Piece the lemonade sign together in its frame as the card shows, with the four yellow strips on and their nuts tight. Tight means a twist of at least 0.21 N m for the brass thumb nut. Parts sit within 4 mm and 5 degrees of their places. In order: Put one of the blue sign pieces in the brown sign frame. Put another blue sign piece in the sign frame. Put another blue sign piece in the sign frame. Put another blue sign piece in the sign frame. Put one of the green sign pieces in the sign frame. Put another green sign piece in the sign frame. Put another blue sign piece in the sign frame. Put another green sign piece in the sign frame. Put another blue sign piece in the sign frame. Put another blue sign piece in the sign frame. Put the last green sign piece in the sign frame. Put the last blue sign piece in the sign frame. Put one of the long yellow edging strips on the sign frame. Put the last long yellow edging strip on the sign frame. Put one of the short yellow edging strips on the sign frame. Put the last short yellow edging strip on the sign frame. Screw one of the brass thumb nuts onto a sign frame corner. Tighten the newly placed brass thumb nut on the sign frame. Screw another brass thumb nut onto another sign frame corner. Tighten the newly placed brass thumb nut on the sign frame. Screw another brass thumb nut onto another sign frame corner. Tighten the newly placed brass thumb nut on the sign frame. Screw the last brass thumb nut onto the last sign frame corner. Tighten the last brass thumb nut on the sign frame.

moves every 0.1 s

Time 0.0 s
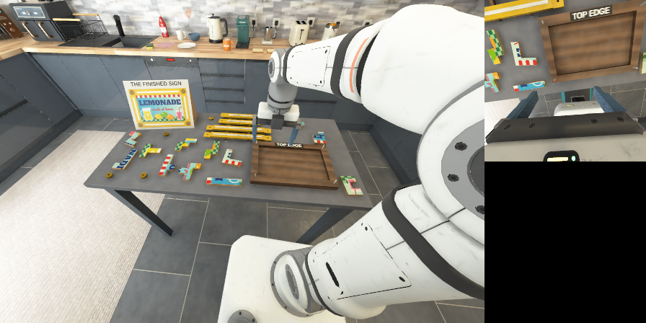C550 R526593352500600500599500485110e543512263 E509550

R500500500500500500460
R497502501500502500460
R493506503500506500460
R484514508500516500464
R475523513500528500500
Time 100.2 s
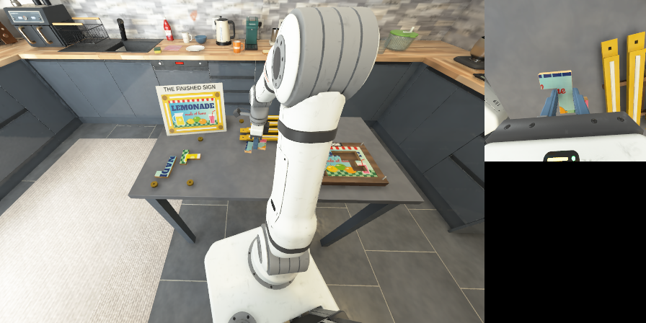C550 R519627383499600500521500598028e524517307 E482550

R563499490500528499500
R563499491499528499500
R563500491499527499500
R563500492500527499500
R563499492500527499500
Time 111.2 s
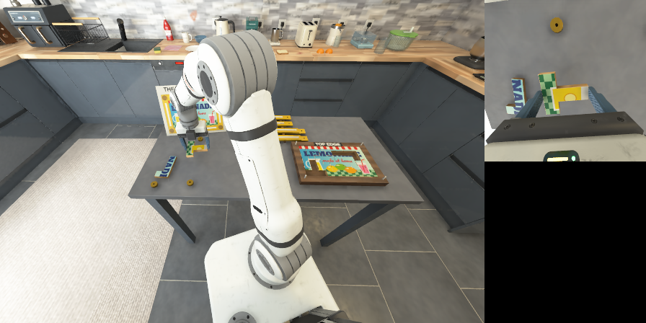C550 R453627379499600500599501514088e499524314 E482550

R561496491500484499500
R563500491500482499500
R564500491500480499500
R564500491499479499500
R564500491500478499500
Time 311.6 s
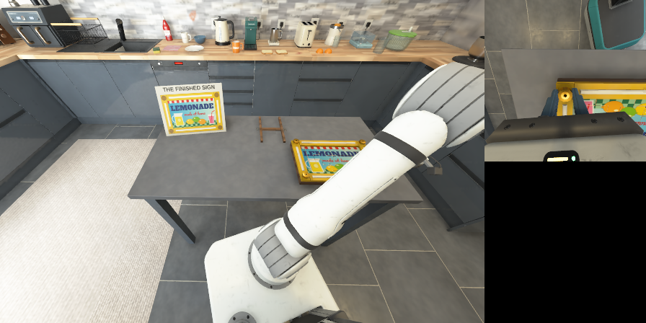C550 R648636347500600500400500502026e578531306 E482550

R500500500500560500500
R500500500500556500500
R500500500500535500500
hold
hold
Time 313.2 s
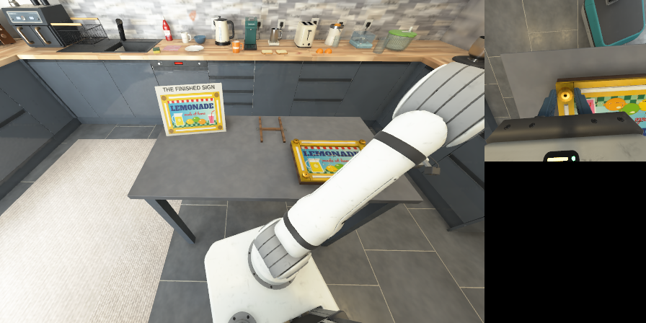C550 R648636347501600500401501488034e578531306 E482550

R500500500500440500500
R500500500500441500500
R500500500500441500500
R500500500500441501500
R500500500500441501500
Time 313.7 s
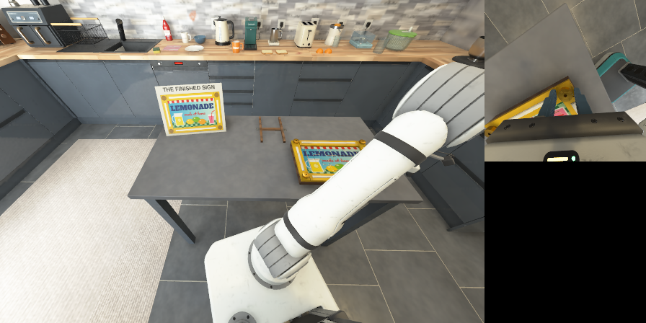C550 R648636347500600500467500406034e578531306 E482550

R500500500500440500500
R499499500500440500500
R499499500500441500500
R500500500500441500500
R500500500500441500500
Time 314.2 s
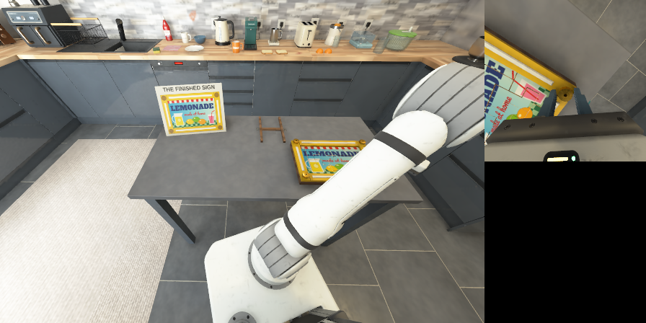C550 R648636347500600500561500421034e578531306 E482550

R500500500500441500500
R500500500500440500500
R500500500500440500500
R500500500500441500500
R500500500500441500500
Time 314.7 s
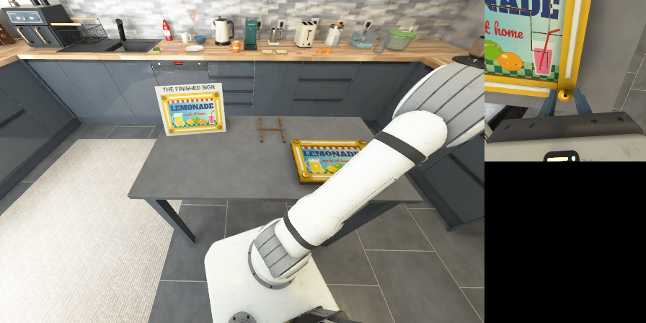C550 R648636347500600500595500530034e578531306 E482550

R500500500500441500500
R500500500500441500500
R500500500500440500500
R500499500501440500500
R500499500501441500500
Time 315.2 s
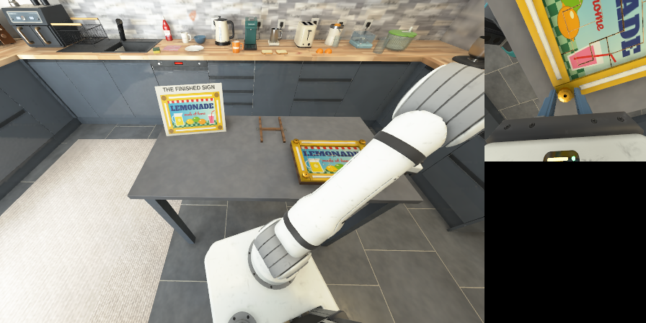C550 R648636347500600500515500599034e578531306 E482550

R500500500500454500466
R500500500500477500500
hold
hold
hold
hold
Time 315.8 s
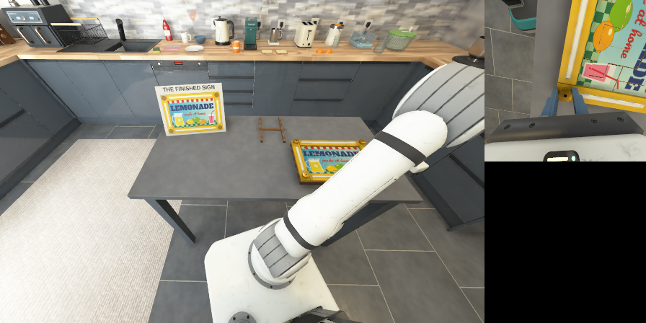C550 R648636347500600500473500596026e578531306 E482550

R500500500500514500500
R500500500500537500500
R500500500500553500500
R500500500500559500500
R500500500500560500500
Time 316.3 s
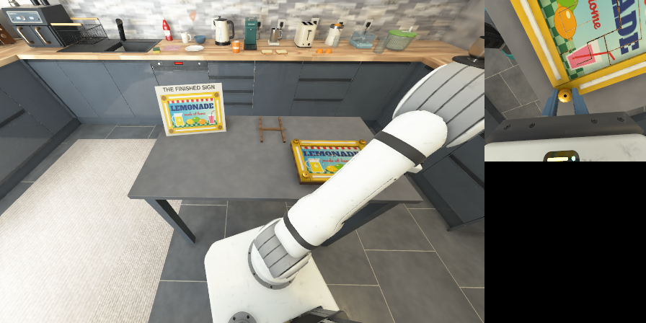C550 R648636347500600500530500595026e578531306 E482550

R500500500500559500500
R500500500499559500500
R500500500500559500500
R500500500500559500500
R500499500500560500500
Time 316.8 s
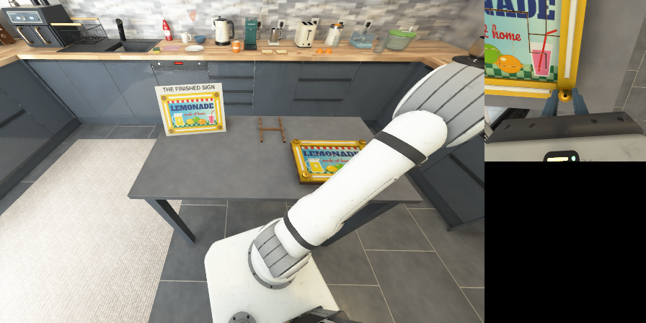C550 R648636347500600500600500505026e578531306 E482550

R500499499500560501500
R500499500500559501500
R500499500500559500500
R500499500500560500500
R499499500500560500500
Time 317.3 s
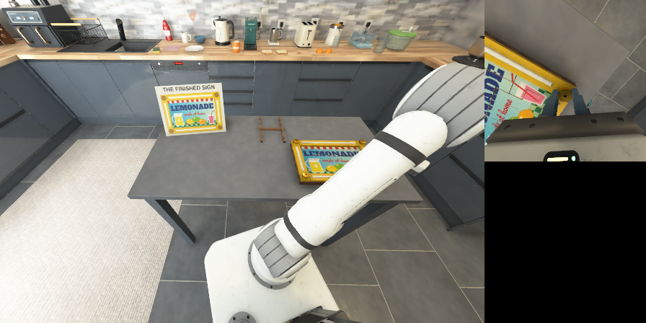C550 R648636347500600500549500413026e578531306 E482550

R499499500500559500500
R499499500500559500500
R499499500500559500500
R499499500500559500500
R499499500500560500500
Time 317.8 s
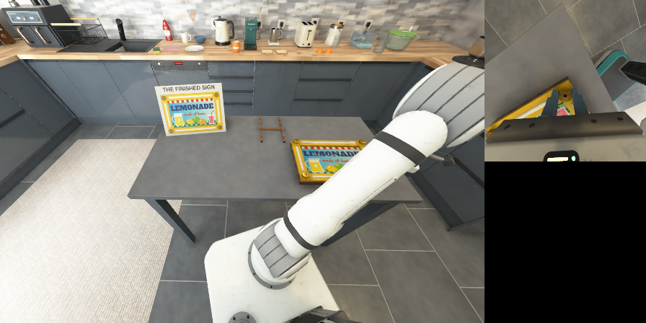C550 R648636347500600500444500417026e578531306 E482550

R500499500500560500500
R500499500500559500500
R500499500500559500500
R500499500500560500500
R500499500500560500500
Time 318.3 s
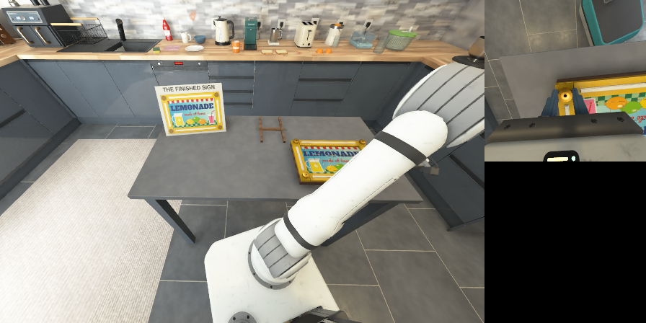C550 R648636347500600500401500514026e578531306 E482550

R500499500500559500500
R500499500500546500500
R500499500500523500500
hold
hold
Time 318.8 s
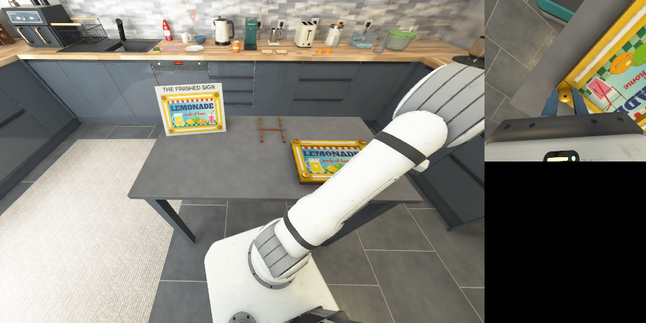C550 R648636347500600500429500570026e578531306 E482550

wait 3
R500498500
hold
hold
R500498500500500499515
R500498500500500499508
hold
hold
R500500500499488500500
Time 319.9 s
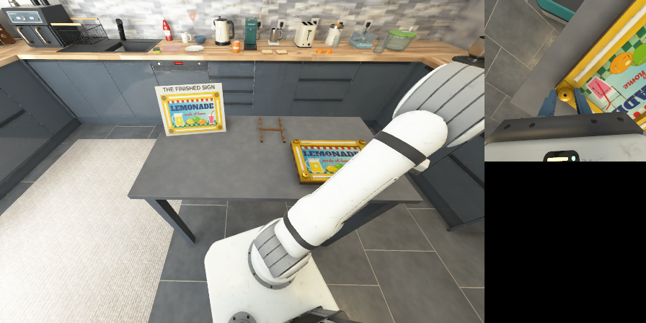C550 R648635347501600500429500570034e578531306 E482550

R500501500499467500500
R500500500500452500500
R500500500500447501500
R500500500500447500500
R500500500500447500500
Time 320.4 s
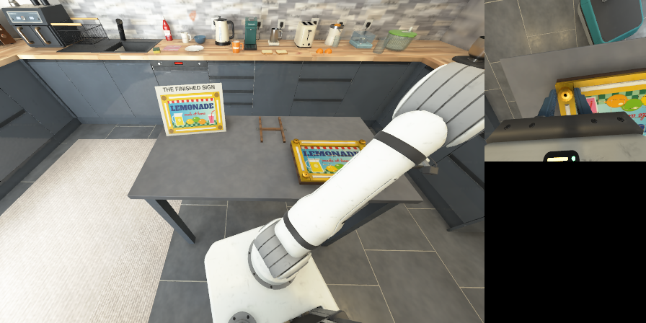C550 R648636347500600500400500496034e578531306 E482550

R499500500500447500500
R500500500500447500500
R500500500500446500500
R500499500500446501500
R500500500500447501500
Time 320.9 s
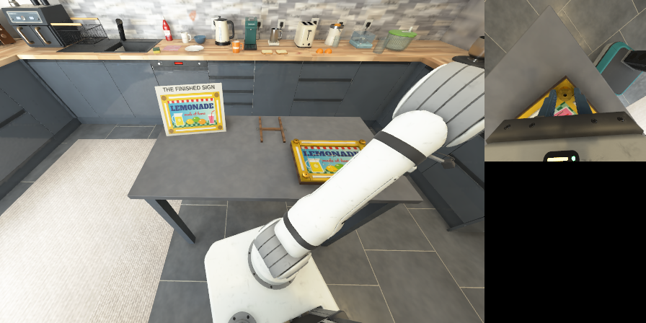C550 R648635347500600500449500414034e578531306 E482550

R500500500500447500500
R500500500500447500500
R500499500500447500500
R500500500500446500500
R500500500500446500500
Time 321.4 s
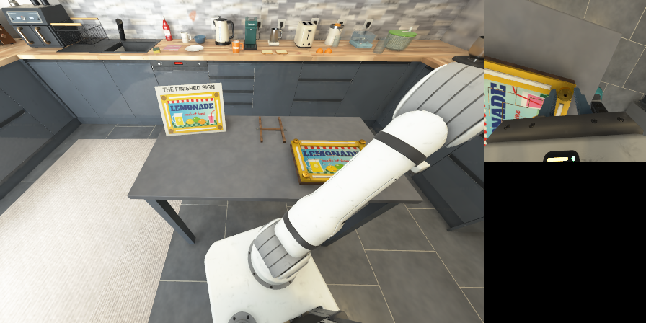C550 R648636347500600500545500410034e578531306 E482550

R500500500500459500466
R500500500500480500500
hold
hold
R500500500500512500500
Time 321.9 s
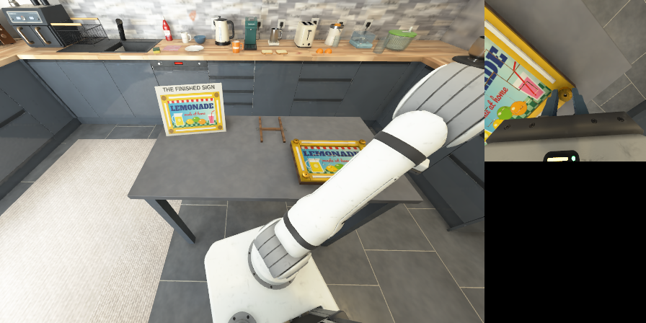C550 R648636347500600500575500433026e578531306 E482550

R500500500500533500500
R500500500500547500500
R500500500500552500500
R500500500500552500500
R500500500500552500500
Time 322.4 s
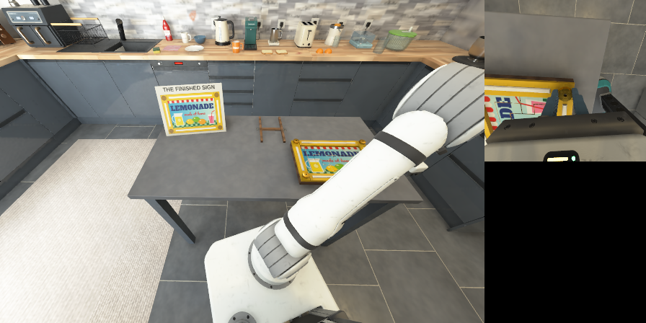C550 R648636347500600500504500400026e578531306 E482550

R500499500500553500500
R500499500500553500500
R500499500500552500500
R500499500500552500500
R500499500500553500500
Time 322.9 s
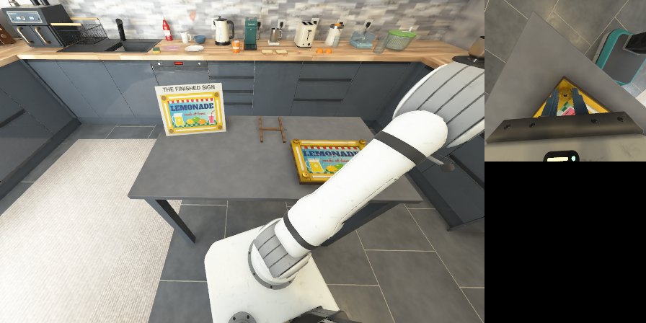C550 R648636347500600500419501441026e578531306 E482550

R500499500500553500500
R500499500500546500500
R500499500500535500500
R500499500500527500500
R500499500500525500500
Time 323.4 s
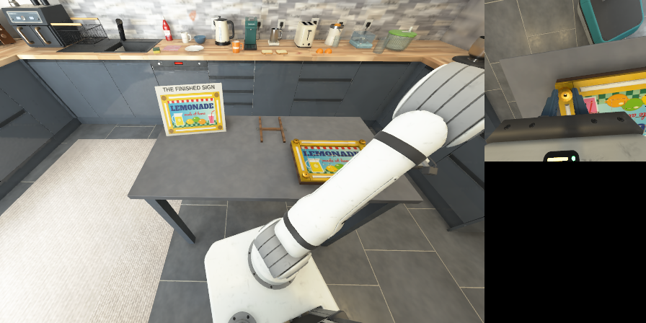C550 R648636347500600500401500511026e578531306 E482550

R500499500500524500500
R500499500500524500500
R500499500500520500500
R500499500500511500500
hold
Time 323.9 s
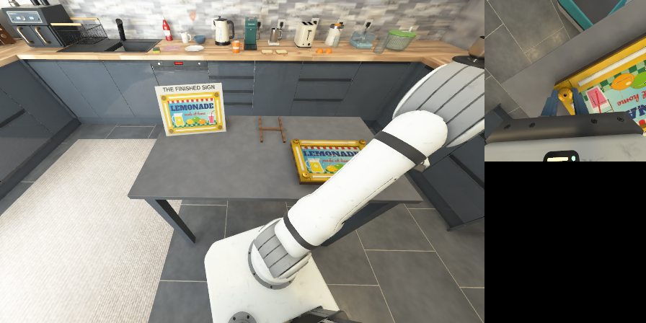C550 R648636347500600500410500544026e578531306 E482550

hold
R500499500500501500515
R500499500500501500507
hold
hold
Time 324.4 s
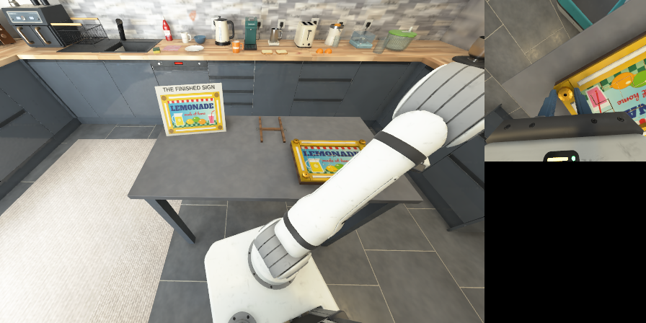C550 R648635347500600500410500544033e578531306 E482550

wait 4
R500501500
hold
hold
hold
R499494500
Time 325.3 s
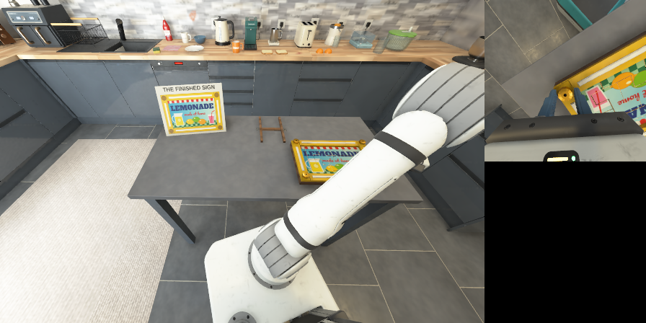C550 R648636347500600500411500545033e578531306 E482550

R499486499
R497472498
R493462496500500500526
R481460489
R469464482
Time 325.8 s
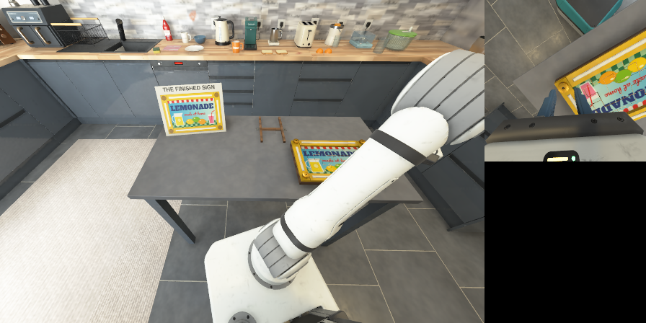C550 R644621345500600500410500545039e570525301 E482550

R464470479
R466477480
R475486486
R484492491
R493496496
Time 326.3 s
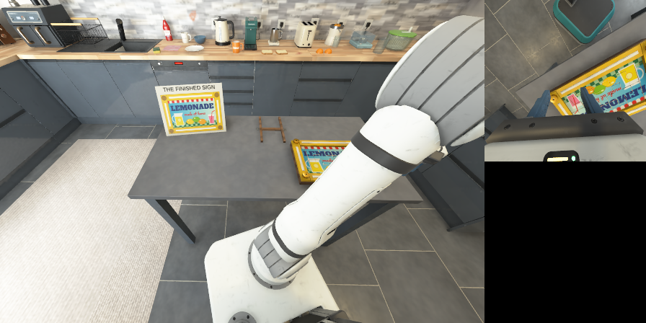C550 R629610336501600500411500545059e554517292 E482550

hold
R500500500
hold
hold
hold
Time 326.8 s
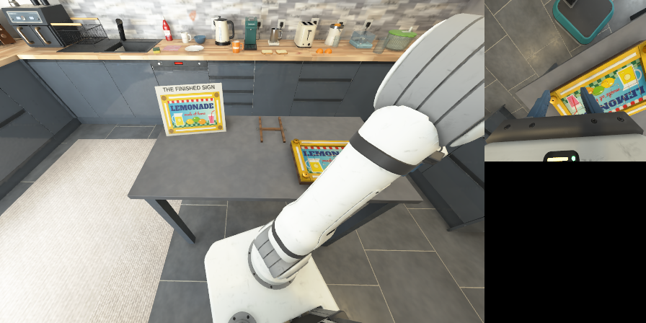C550 R628609336500600500411500545059e554517292 E482550

hold
hold
hold
hold
hold
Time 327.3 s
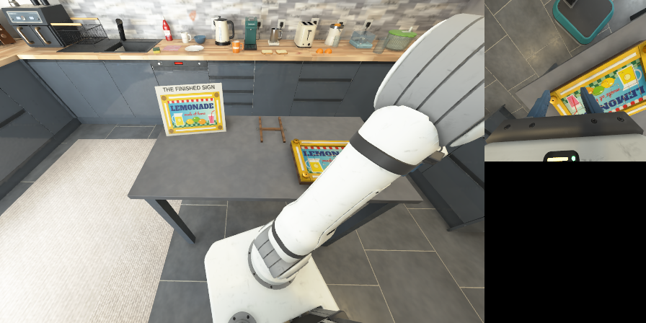C550 R628610336500600500411500545059e554517292 E482550

done
